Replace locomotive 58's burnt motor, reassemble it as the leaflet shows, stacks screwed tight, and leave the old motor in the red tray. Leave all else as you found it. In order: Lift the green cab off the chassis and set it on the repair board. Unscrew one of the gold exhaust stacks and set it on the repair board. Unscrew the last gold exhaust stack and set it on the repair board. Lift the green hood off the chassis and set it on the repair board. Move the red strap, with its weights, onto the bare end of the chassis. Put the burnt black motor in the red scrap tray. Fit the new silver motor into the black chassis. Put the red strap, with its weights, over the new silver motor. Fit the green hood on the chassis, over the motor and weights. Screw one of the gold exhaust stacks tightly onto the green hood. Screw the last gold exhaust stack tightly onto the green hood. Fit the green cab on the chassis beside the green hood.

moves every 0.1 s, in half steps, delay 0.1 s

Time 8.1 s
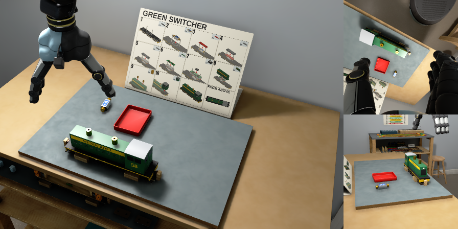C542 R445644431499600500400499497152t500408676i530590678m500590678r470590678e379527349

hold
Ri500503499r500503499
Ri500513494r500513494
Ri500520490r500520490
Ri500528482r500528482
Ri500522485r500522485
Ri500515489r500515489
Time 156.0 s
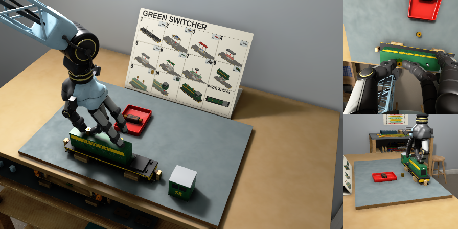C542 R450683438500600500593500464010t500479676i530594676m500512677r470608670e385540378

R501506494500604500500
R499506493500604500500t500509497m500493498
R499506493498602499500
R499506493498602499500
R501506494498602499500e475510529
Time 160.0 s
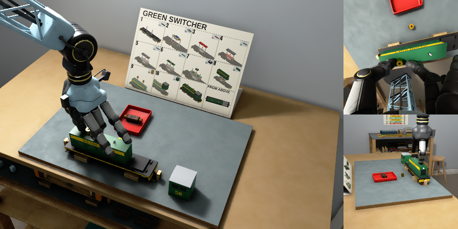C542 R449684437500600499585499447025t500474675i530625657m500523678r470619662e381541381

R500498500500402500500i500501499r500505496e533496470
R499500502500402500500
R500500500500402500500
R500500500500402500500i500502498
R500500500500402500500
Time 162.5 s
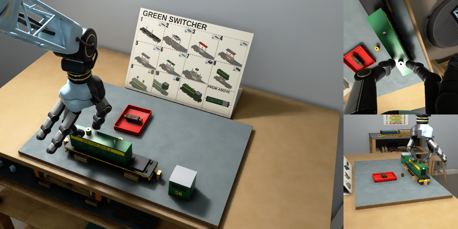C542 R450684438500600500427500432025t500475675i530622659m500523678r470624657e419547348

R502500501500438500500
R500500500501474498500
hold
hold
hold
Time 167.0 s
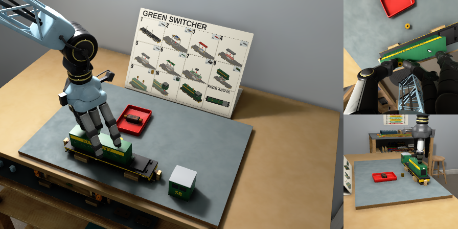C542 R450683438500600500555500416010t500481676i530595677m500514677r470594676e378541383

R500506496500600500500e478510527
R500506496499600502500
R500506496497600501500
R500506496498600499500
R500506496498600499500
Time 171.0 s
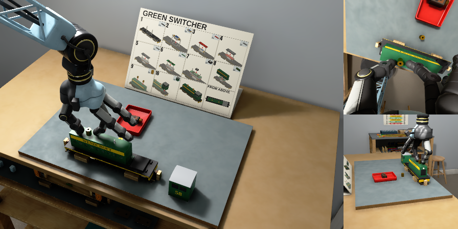C542 R450684437500600500600500499025t500475676i530624657m500523678r470623658e385540377

R500500500500402500500
R500500500500402500500
R500500500499400502500
R500498500499400502500
R500498500500402500500
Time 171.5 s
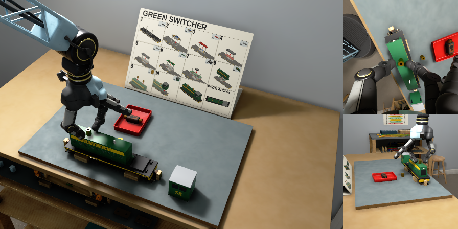C542 R450684437500600500557500582025t500475676i530625657m500523678r470623659e393540370

R500500500500402500500
R500500500500402500500
R500500500500402500500e532504472
R500500500500402500500
R500498500500402500500
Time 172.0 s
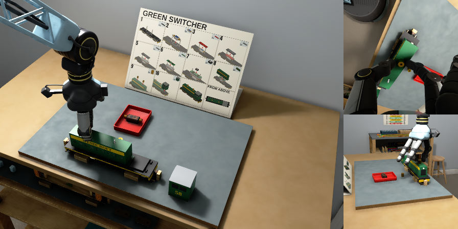C542 R450684437500600500483500598025t500475676i530625657m500523678r470623659e398540365

R499498502500400500500
R499500502500400500500
R500500500500402500500
R500500500501402498500
R500498500501400498500
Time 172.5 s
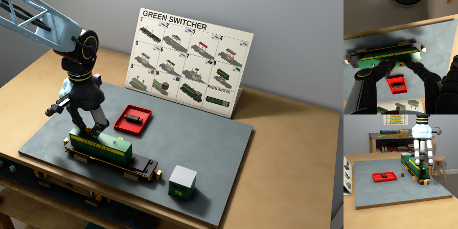C542 R450684437500600500413500549025t500475676i530625657m500523678r470623659e406542359

R500498500500396500500
R500500500500396500500
R500500500500396500500e542518466
R499500502501398498500
R500498500501398498500
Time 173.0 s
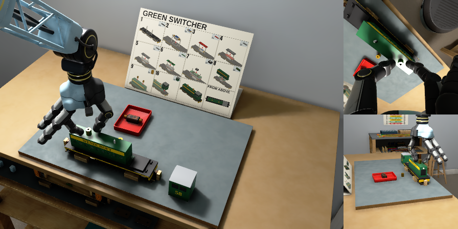C542 R450684437500600500408500461025t500475676i530625657m500523678r470623659e414545352

R500500500500398500500
R500498500500396500500
R499500502500422500500
R499500502500462500500
R497500501
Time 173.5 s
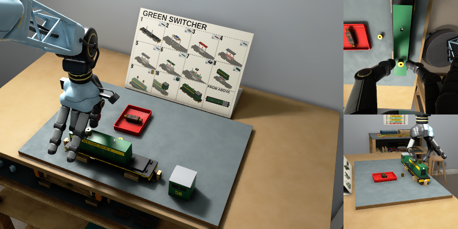C542 R450684437500600500464500407025t500475676i530625657m500523678r470623659e424550344

hold
hold
Rt500502500m500497500r500502498e506504494
R501500498500502500500t500505500m500494500e510508490
Re509506491
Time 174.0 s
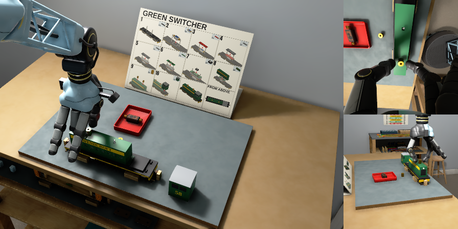C542 R449684437500600500464500407023t500475676i530625657m500522678r470623659e425551344

Rt500505500m500494500
Rt500505500m500494500
Rt500505500m500494500
Rt500501500m500498499
R500500500500508500500t500505498i500498502m500491496r500501499
R500500500500540500500t500510496i500494505m500483492r500497503
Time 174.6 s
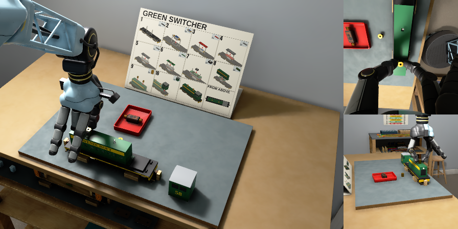C542 R450684437500600500464500407012t500481676i530625657m500516679r470622659e426552343

R500500500500578500500t500513494i500493506m500479490r500493506
R499500502500598500500i500492506r500491507
R499500502500602500500t500513495i500492506m500479491r500491507
R500500500500600500500i500492506r500493505
R500500500500600500500i500492505r500495504
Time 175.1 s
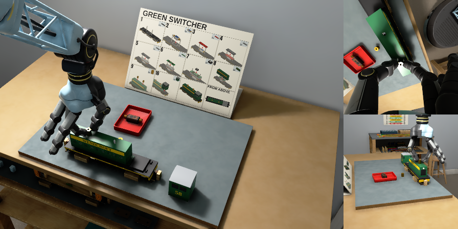C542 R450684437500600500416500446009t500482675i530616664m500515678r470614666e418547349

R500500500500600500500i500492505e470486525
R502502501502602501500i500492505
R502502501502602501500i500492505
R503502499499600502500i500492505
R503502499499600502500
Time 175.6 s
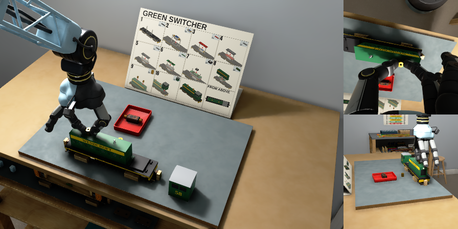C542 R449684437500600501408500540009t500483675i530603673m500515678r470606671e408542357

R503502499500600500500
R503502499500602500500
R503502499500602500500
R504502497499600502500
R504502497499600502500
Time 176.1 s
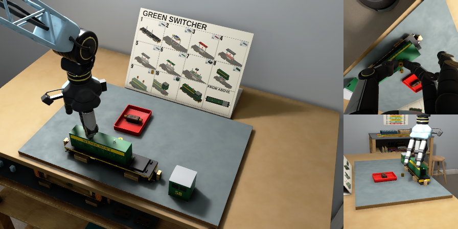C542 R449684438500600501466499594009t500483675i530599675m500515678r470606671e401541362

R504504497498600499500e477498524
R504504497498602499500
R505504496500602500500
R503504495499602502500
R503504495500600500500
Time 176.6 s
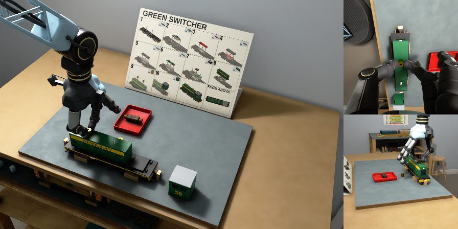C542 R449683438500600500551500586009t500483675i530599675m500515678r470606671e395540368

R503504495500600500500
R504504493500600500500
R503504495499602502500
R503504495497602501500
R503506495497602501500e479506525
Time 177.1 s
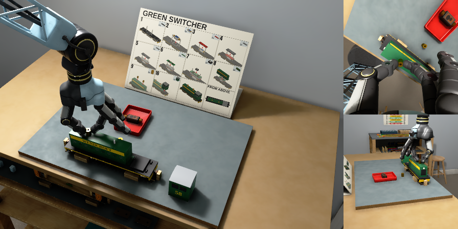C542 R449683438500600501599500514009t500482676i530599675m500514678r470606671e388540375

R501506494500600500500
R501506494500600500500
R501506494500600500500
R502506497497602501500
R501506494497602501500
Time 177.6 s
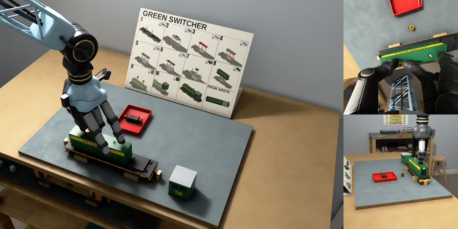C542 R450683438500600501573501432009t500481676i530599675m500514678r470606671e381541381

R501506494498600499500
R501506494500596500500
R500506496500578500500e484508521
R500506496498562499500
R500506496498552499500
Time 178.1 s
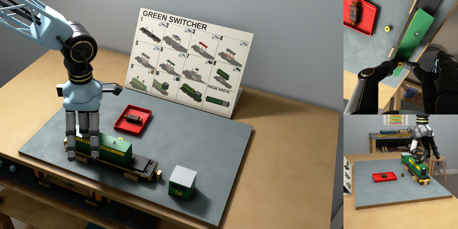C542 R450683438500600501498501400009t500481676i530599675m500513678r470606671e374543387

R501506494498550499500
R501506494499548502500
R501506494499548502500
R500506496500548500500
R501506494498550499500
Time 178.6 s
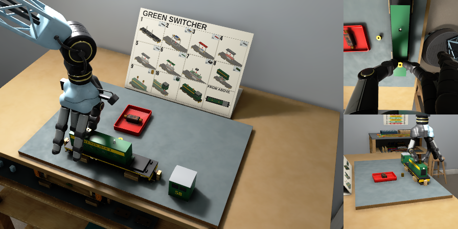C542 R450683438500600501455501411009t500481676i530599675m500513678r470606671e371544391

R501506494498550499500
R503506495497550501500
R503506495499550502500e477520533
R500506496500544500500t500514494m500482492e468526542
R498504499498528499500
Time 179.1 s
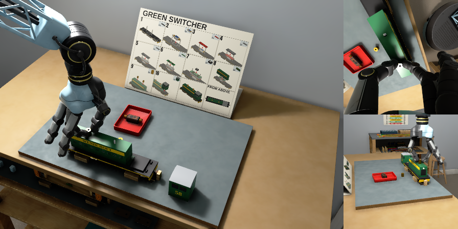C542 R450683437500600500421500439007t500482675i530599675m500513677r470606671e366547397

hold
R501504498
R500500500500500500500
hold
hold
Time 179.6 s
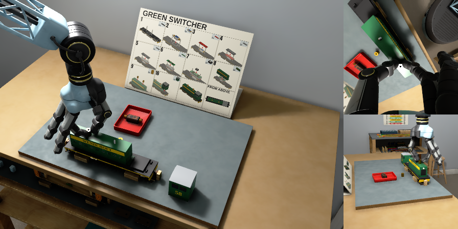C542 R450683437500600500414500449007t500483675i530599675m500513677r470606671e362549400

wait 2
R500500500500498500500t500510496m500484494r500501499
R500500500500496500500t500504499m500493498r500501500e492506510
R500500500500490500500t500499500m500500501e489508512
R499502502500480500500m500501500r500502499e492506510
R500502500500448500500
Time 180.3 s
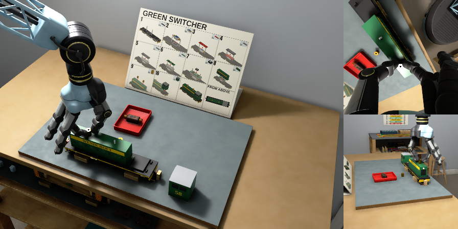C542 R450683437500600500417500445009t500481676i530599675m500514678r470606672e361550402

R500502500500418500500t500500499m500501499r500499501
R497502501500400500500t500498499m500502499r500499500
R497502501499396502500t500494500i500506497m500507500r500504497
R497502501499394502500t500493500i500514491m500507500r500511492
R498500499500402500500t500493500i500519487r500512492
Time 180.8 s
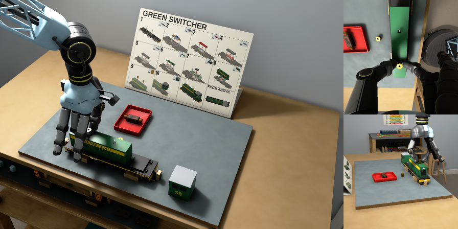C542 R450684437500600500468500405015t500478675i530600675m500517677r470604673e367547396

R498500499502436501500t500496500i500517488m500503500r500517487
Rt500500501i500513490r500511491
Rt500502500i500508493r500509492
Rt500503500i500505496
Rt500502500r500503497
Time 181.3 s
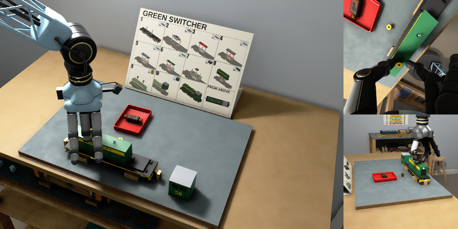C542 R450684437500600500515500401026t500473676i530621660m500522678r470621660e371544392

Rt500502500
hold
R501500498
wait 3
R500496504t500504500m500498500
R498494508500502500500t500505500m500496500
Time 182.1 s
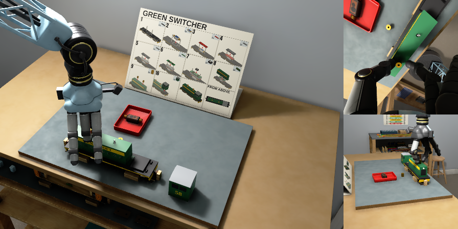C542 R450684437500600500514500401024t500475676i530624657m500522678r470624657e371544392

R498494508t500505500
Rt500505500m500496500
Rt500505500m500496500
Rt500505500m500496500
Rt500499500m500496500
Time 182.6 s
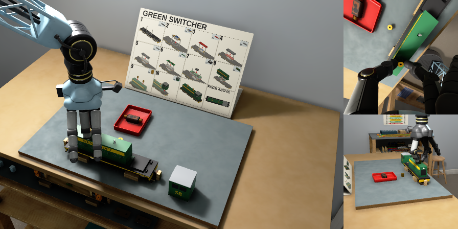C542 R449683438500600500513500401013t500481676i530624657m500517678r470624657e370544392

Rt500503499m500497499
Rt500508497i500497502m500489496r500495504
R500500500500504500500t500514494i500493506m500483492r500493506
R500500500500520500500t500514494i500493506m500481492r500492506
R500500500498540499500t500514494i500492506r500492506
R500500500498552499500i500492506m500481492r500492506
R501500498500556500500i500492506r500492505
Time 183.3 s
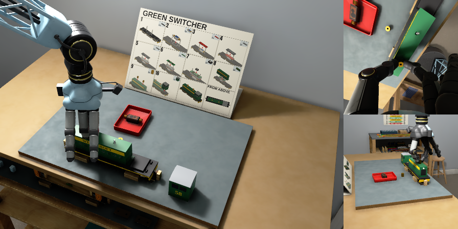C542 R449683438500600500500500400010t500482676i530617663m500515677r470616663e369545393

R501500498500556500500i500492505r500492505
R501500498501556498500i500492505r500492505
R500500500501556498500i500493504r500492505
R498500499500556500500t500512496i500493504m500484494r500492504
R497500501500556500500t500513495i500493503m500482492r500492504
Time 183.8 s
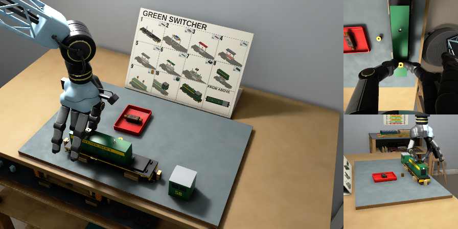C542 R450683438500600500453500412010t500483675i530605671m500515677r470605671e364547398

R497500501500556500500i500495503m500481492r500492504
R498500499500556500500i500496502r500495503
R501500498500552500500t500513495i500495502
R501500498500534500500i500498501e483514518
Ri500498501
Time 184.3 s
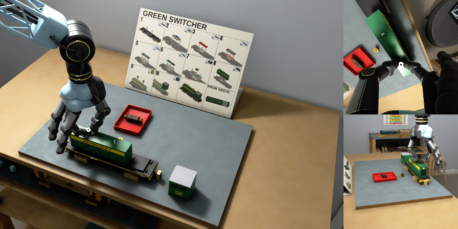C542 R449683439500600500417500444009t500483676i530597675m500515677r470595676e360551403

R500500500500500500500
hold
hold
hold
hold
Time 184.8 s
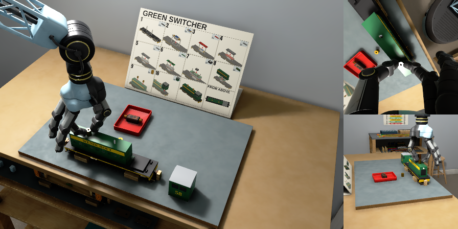C542 R449683439500600500414500448009t500483676i530595676m500515677r470595676e359552404

R500498500t500512496i500499500m500483493
Rt500505498m500492497
Rt500499500i500501500m500499500
R500496500i500501500m500501500
R500484500t500499500e490498501
R502470501m500501499e479502504
R507460504t500498499m500501499e482500504
R512460507500494500500t500494500i500509495m500506500r500510495
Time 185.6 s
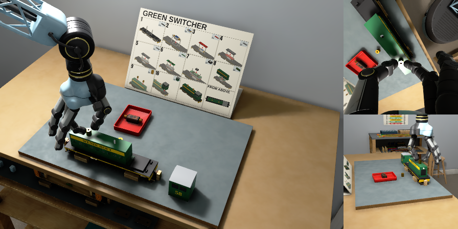C542 R450680439500600501414500448013t500481676i530596676m500517678r470595676e357552405

R517472510500464500500t500490500i500516491m500509501r500519490
R517488507499430502500t500489500i500521487m500511501r500523486
R516498509499408502500i500519487r500519487
R514498508500400500500t500495500r500511491
R511498509500398500500i500508493r500509492
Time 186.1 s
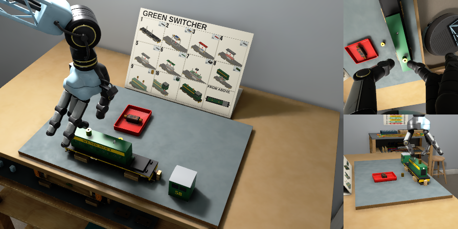C542 R453674440499600500442499419034t500471676i530616665m500528678r470616664e361549401

R510500508500398500500r500505496
R511502509502400501500i500503497r500505496
R511502509502400501500i500505496
R512500507500400500500i500503497r500501499
R511502509500400500500i500504496r500501499
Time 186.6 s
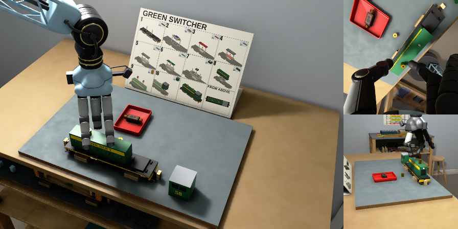C542 R456675442500600500527500404037t500469676i530621660m500530678r470624658e370546394

R511504509500402500500
R510504506502404501500
R510502506502404501500
R510502506500404500500
R512502507500402500500
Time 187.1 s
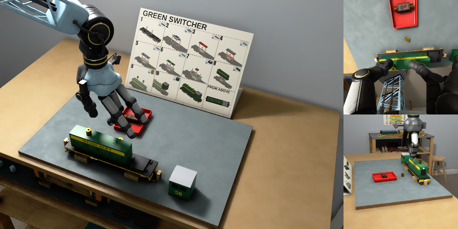C542 R459675444500600500591500459037t500469676i530625656m500530678r470623659e379545389

R510504508499402502500
R510502506499404502500
R512504507500404500500
R510504506500404500500
R510506506500404500500
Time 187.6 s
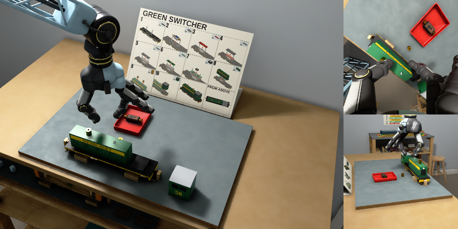C542 R462676446500600499590500543037t500469676i530625656m500530678r470623659e388545384

R510506506500404500500
R510506506502404501500
R510506506502404501500
R510506506500402500500
R508508507500402500500
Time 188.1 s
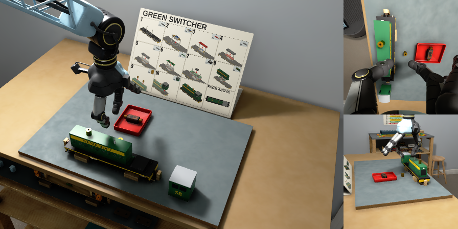C542 R465678447500600500527500596037t500469676i530625656m500530678r470623659e396546379

R506510506500402500500
R507510504500402500500
R509510505500402500500
R509512505500406500500
R509516505500416500500
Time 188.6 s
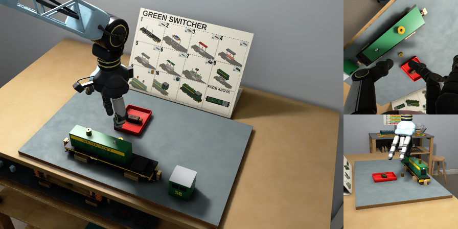C542 R467680448500600500444500583037t500469676i530625656m500530678r470623659e405548374

R510534508500448500500
R511554509
R510564508
R505558503
R502534501503500499500
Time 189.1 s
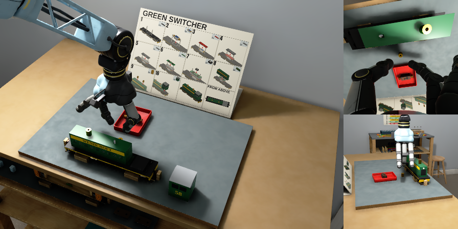C542 R469691450500600499416500554037t500469676i530625656m500530678r470623659e413554375

hold
hold
hold
R498500499
R498506499t500503500m500496500
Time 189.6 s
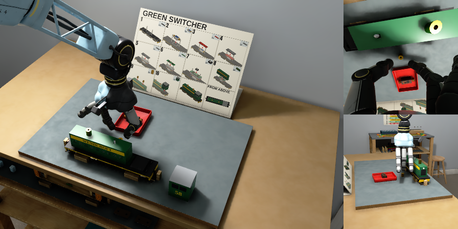C542 R470695450500600500416500554037t500469676i530625656m500530678r470623659e415556376

R500516500t500505500m500494500
R500530500
R500540500t500505500m500494500
R500542500t500505500m500494500
R500534500t500505500m500494500
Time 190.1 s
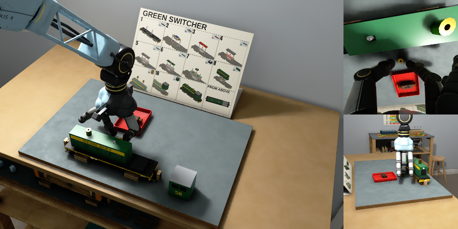C542 R470702450500600500416500554024t500475676i530625656m500522678r470623659e417559379

R500524500t500505500m500494500
Rt500505500m500494500
Rt500505500m500494500
Rt500505500m500494499
Rt500501500i500499501m500497499
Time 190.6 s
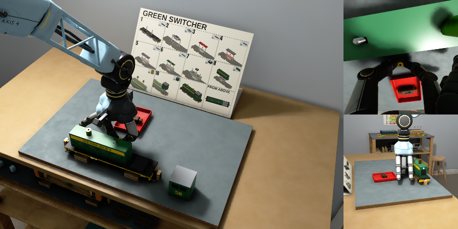C542 R470706450500600500416500554012t500480676i530625656m500516679r470623659e418561380

Rt500503498i500496503m500493496r500499500
Rt500506497i500493506m500488495r500496504
Rt500507497i500493506m500488495r500492507
R500496500t500508497i500492506r500492506
R500488500i500492506r500492506
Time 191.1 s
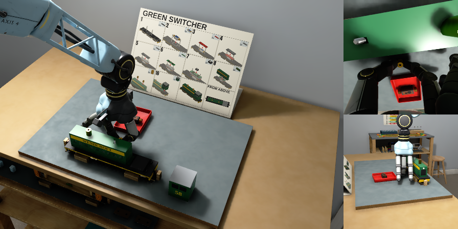C542 R470706450500600500416500554010t500481675i530619662m500514678r470617664e418561380

R500470500i500492506r500493505
R499448497i500492505r500493505
R499426486500506500500i500492505
R499406469500516500500i500492505r500497502
R499398449500528500500i500492505r500500499
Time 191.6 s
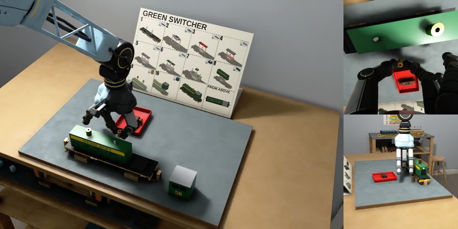C542 R470694449500600500417500556010t500481675i530607670m500514678r470607671e414556376

R496404429499538502500i500492504r500501499
R497428423499538502500i500493503r500499500
R497456432497532501500i500495502r500494503
R498488451497520501500i500496502r500494503
R499514472r500494503
